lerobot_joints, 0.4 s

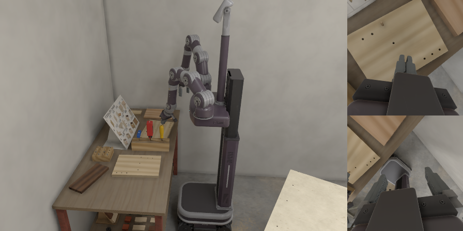R joints 60 16 25 121 1 18 -25, 209 -441 1006, 0 0 -100, -58 -81 0, 94. L joints -51 53 27 92 5 -23 -2, 366 -174 857, 34 -37 -86, -74 -68 0, 6. Torso joints 803. Base. Camera 123 1761 1908, 7 -89 -45, -100 -8 0
{"right_j1.pos": 59.6, "right_j2.pos": 15.6, "right_j3.pos": 24.9, "right_j4.pos": 121.3, "right_j5.pos": 0.8, "right_j6.pos": 17.9, "right_j7.pos": -24.7, "right_grip.pos": 100, "left_j1.pos": -50.6, "left_j2.pos": 53.2, "left_j3.pos": 26.9, "left_j4.pos": 92.1, "left_j5.pos": 4.7, "left_j6.pos": -22.6, "left_j7.pos": -1.6, "left_grip.pos": 6, "t1.pos": 803.2, "forward.pos": 0.0, "left.pos": 0.0, "turn_left.pos": 0.0}

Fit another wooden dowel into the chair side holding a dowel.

{"right_j1.pos": 59.6, "right_j2.pos": 15.7, "right_j3.pos": 24.9, "right_j4.pos": 121.3, "right_j5.pos": 0.8, "right_j6.pos": 17.9, "right_j7.pos": -24.7, "right_grip.pos": 100, "left_j1.pos": -50.7, "left_j2.pos": 56.6, "left_j3.pos": 27.2, "left_j4.pos": 89.5, "left_j5.pos": 4.4, "left_j6.pos": -23.8, "left_j7.pos": -1.3, "left_grip.pos": 0, "t1.pos": 803.2, "forward.pos": 0.0, "left.pos": 0.0, "turn_left.pos": 0.0}
